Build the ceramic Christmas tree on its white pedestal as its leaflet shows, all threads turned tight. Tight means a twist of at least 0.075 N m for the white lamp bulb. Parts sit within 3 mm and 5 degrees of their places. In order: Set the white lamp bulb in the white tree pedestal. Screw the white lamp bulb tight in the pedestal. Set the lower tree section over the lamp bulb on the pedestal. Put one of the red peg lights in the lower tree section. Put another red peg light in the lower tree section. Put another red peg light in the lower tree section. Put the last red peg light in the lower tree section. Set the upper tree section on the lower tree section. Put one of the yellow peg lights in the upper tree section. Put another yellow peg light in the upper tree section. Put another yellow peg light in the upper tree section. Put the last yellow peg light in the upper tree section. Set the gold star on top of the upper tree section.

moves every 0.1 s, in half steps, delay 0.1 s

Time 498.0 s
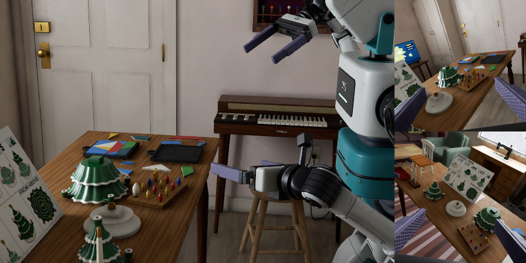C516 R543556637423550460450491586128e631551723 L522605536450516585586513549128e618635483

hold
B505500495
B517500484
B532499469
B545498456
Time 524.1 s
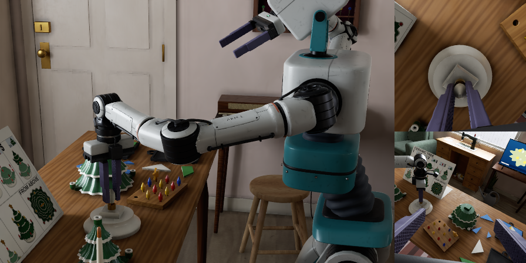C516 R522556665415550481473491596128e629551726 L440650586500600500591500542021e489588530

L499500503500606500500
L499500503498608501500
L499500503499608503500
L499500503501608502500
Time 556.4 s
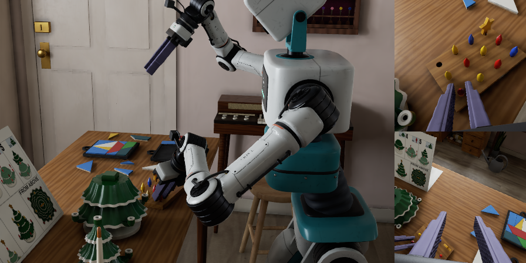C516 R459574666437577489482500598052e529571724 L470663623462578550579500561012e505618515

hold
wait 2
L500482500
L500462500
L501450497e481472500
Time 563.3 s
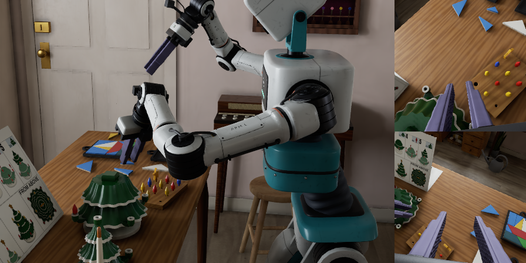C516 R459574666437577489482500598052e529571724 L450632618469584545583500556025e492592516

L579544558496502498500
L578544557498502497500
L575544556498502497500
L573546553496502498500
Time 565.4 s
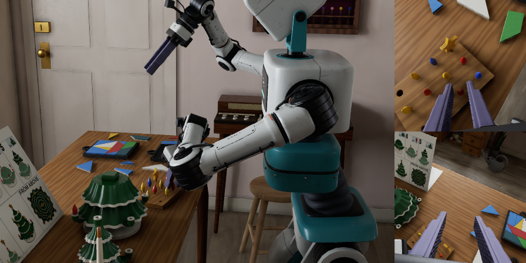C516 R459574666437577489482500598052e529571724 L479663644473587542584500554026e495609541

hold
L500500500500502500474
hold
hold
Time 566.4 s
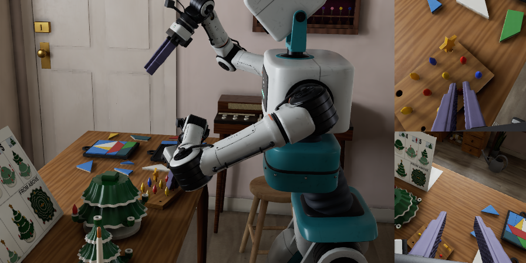C516 R459574666437577489482500598052e529571724 L479663644473587542585500553012e495609540

L500460500
L499450498
L496452498
L482462488500496500500
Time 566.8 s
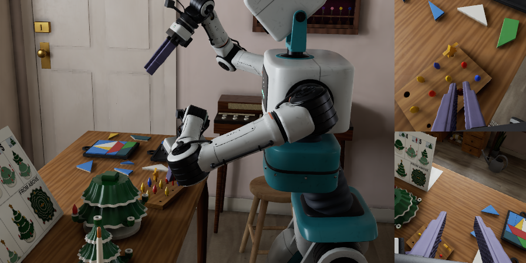C516 R459574666437577489482500598052e529571724 L479653644473586543585500553012e492604541

L465474475500494500500
L445478460500490500500
L427476447500488500500
L418474441500488500500
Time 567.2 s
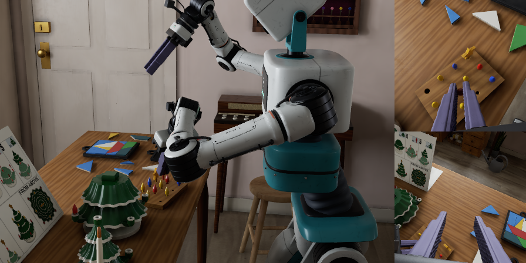C516 R459574666437577488482500598052e529571724 L470648637471586541581500558012e491602536

L416474440500486500500
L416474440498486501500
L417476439498486501500
L420476440500486500500
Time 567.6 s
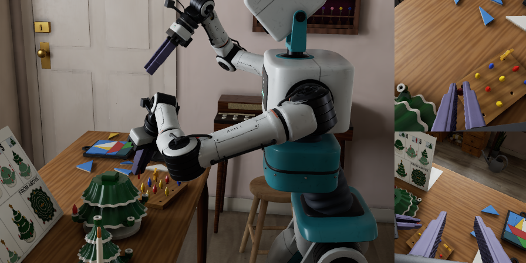C516 R459574666437577488482500598052e529571724 L449642622467587537574500567012e491596526

L426478446500488500500
L442484459500492500500
L461490473499494503500
L482496488499496503500
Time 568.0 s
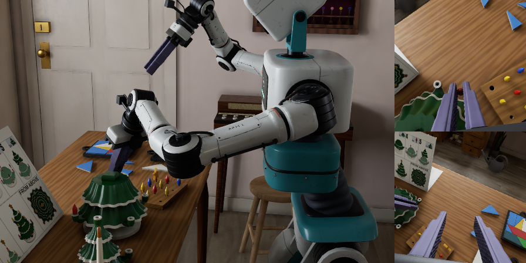C516 R459574666437577489482500598052e529571724 L437639613465587535570500571012e491594522

hold
L500500500
hold
L497502499
L486508497
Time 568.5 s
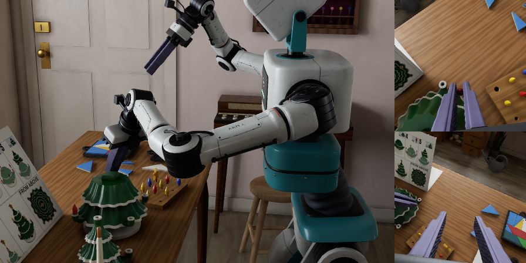C516 R459574666437577489482500598052e529571724 L436638612463586535569501572012e491593521

L470516494
L456524491501502497500
L448526491
L456526491
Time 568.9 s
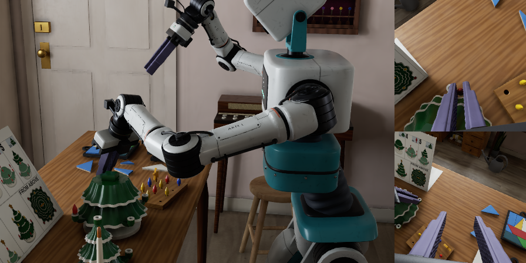C516 R459574666437577489482500598052e529571724 L428642611465587535570499571012e490594523

L468524495
L484520498
L494520499
L499520498
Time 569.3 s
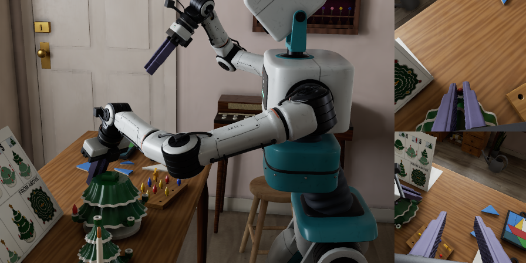C516 R459574666437577489482500598052e529571724 L422648610465587535570500571012e490596526

L500518500
L500512500
L500504500
hold
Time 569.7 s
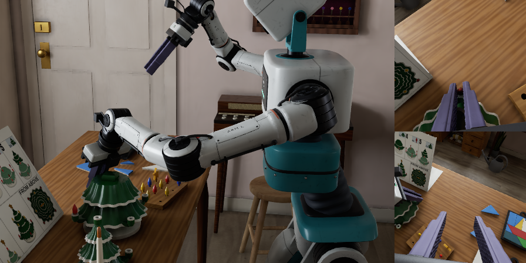C516 R459574666437577489482500598052e529571724 L422650610465587535570500572012e491597526

hold
L500500500500500500510
L500500500500500500507
hold
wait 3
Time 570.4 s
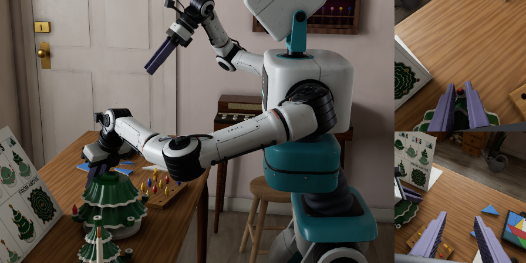C516 R459574666437577489482500598052e529571724 L422650610465587535570500571019e491597526

hold
hold
hold
L500482500
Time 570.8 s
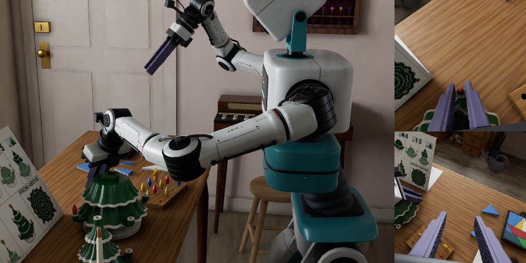C516 R459574666437577489482500598052e529571724 L422650610465587535570500572019e491597526

L500464500
L503456501
L509460506
L525468517501504502500
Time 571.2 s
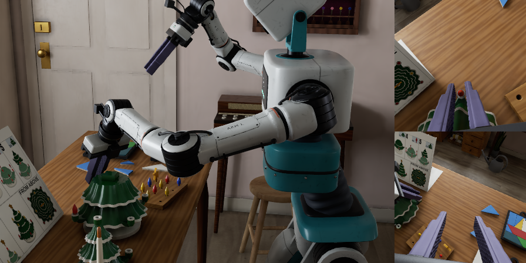C516 R459574666437577489482500598052e529571724 L423643610464587535570500572019e490594525

L544476531502506503504
L564490539504506502500
L578504547504508502506
L583518546505508504500
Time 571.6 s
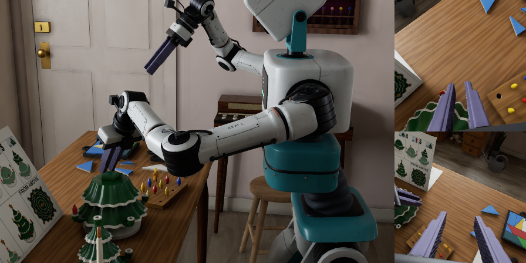C516 R459574666437577488482500598052e529571724 L434639617464585538573500569019e490594524

L584526545505508504506
L583528543504508502500
L583530543504508502500
L578530540504506502500
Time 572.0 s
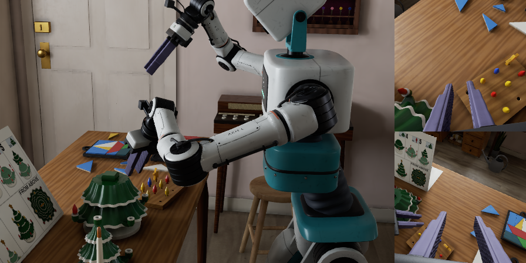C516 R459574666437577489482500598052e529571724 L455645628464582544577500564026e492601526

L571526535504506502500e507520514
L552520528502506503500
L534514519501504502500
L517508508
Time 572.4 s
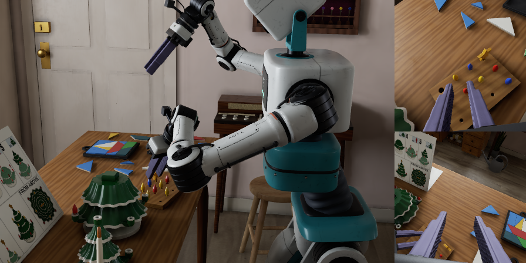C516 R459574666437577489482500598052e529571724 L466650634464581546579501561026e493604528

hold
hold
hold
L494510506
L489522512
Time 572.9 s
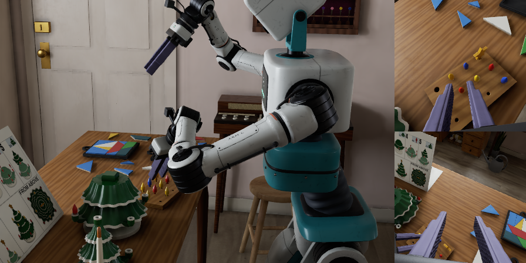C516 R459574666437577489482500598052e529571724 L467650635464581546579500561026e494605529

L490530514
L492534513
L495534508
L497530502502500499500
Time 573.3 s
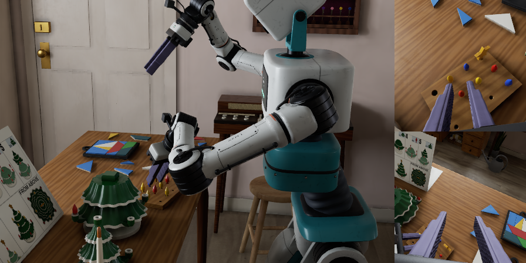C516 R459574666437577489482500598052e529571724 L465657637464581546579500561026e495608532

L500528500
L499524498
L500512500
hold
